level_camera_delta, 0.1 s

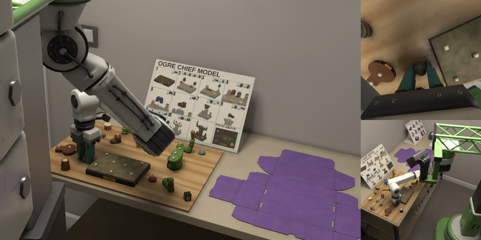R -279 788 1291, 0 100 0, 83 0 -56, 31. Base. Camera 1651, 3 43 90, 100 -7 0

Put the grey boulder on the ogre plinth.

R500500500500500500496 B500500500
